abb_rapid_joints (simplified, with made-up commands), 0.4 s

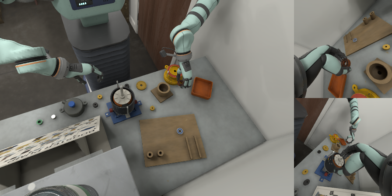R joints 96 77 -90 118 137 -40 -32, 433 -115 232, 2 15 -99, 13 98 15, 40, tips 13 13 104, 20 65 105, 5 66 105. L joints 79 75 -84 118 66 -71 103, 518 250 136, 0 -1 -100, -99 -10 0, 23, tips 14 -22 104, 21 -58 105, 6 -58 105. Torso joints 229. Base. Camera 803 -100 760, -38 25 -89, 40 91 8
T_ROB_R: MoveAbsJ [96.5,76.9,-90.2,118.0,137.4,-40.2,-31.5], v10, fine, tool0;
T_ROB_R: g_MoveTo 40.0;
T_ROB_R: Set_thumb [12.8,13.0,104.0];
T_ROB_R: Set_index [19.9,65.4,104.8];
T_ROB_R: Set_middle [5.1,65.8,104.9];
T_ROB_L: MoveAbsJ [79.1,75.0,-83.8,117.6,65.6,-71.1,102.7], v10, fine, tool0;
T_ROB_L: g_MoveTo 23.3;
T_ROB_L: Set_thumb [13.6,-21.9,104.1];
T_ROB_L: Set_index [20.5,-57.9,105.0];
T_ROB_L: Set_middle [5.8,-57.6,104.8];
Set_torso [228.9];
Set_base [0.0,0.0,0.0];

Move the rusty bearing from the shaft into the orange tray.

T_ROB_R: MoveAbsJ [92.7,73.5,-88.9,113.7,140.8,-49.7,-40.1], v100, fine, tool0;
T_ROB_R: g_MoveTo 40.4;
T_ROB_R: Set_thumb [12.9,13.3,104.0];
T_ROB_R: Set_index [19.9,66.1,104.7];
T_ROB_R: Set_middle [5.1,65.7,104.9];
T_ROB_L: MoveAbsJ [71.7,78.5,-84.0,109.8,61.0,-68.0,108.2], v300, fine, tool0;
T_ROB_L: g_MoveTo 8.3;
T_ROB_L: Set_thumb [14.4,-36.1,100.1];
T_ROB_L: Set_index [18.8,-48.7,102.8];
T_ROB_L: Set_middle [5.6,-50.8,102.6];
